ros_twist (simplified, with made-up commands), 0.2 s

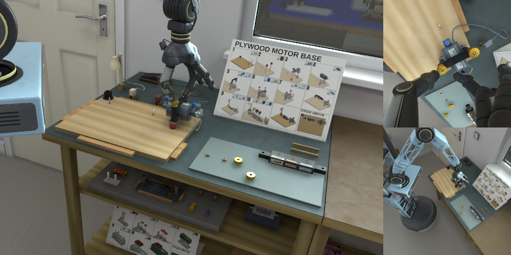R 577 267 139, 6 1 -100, 95 30 6, 30, tips 0 -30 176, 30 114 165, 0 24 178, -30 115 164. Base. Camera 207 -774 615, 33 81 -48, 94 -33 8

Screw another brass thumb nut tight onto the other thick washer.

twist: {linear: {x: 0.000, y: -0.023, z: -0.003}, angular: {x: 0.00, y: 0.00, z: 0.00}}
gripper: {position: 0.029}
thumb: {thumb_x: 0.000, thumb_y: 0.000, thumb_z: 0.000}
index: {index_x: 0.000, index_y: 0.020, index_z: -0.014}
middle: {middle_x: 0.000, middle_y: 0.000, middle_z: 0.000}
ring: {ring_x: 0.000, ring_y: 0.017, ring_z: -0.013}
cmd_vel: {linear: {x: 0.000, y: 0.000}, angular: {z: 0.00}}
